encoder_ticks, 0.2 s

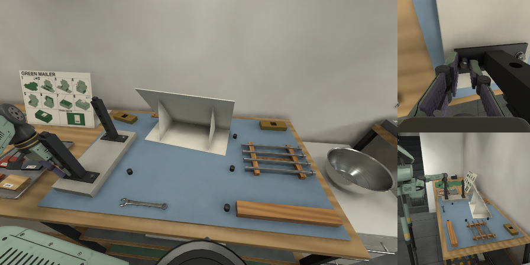R joints -87 105 104 58 62 93 -138, 561 522 68, -2 -18 -98, -18 -97 18, 17. Torso joints 600. Base. Camera 240 3 557, 75 3 -66, 3 -100 0
1055,3238,3230,2709,2754,3103,479,17,600,0,0,2048

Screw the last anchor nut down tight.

1059,3251,3257,2710,2728,3093,248,17,599,0,0,2048
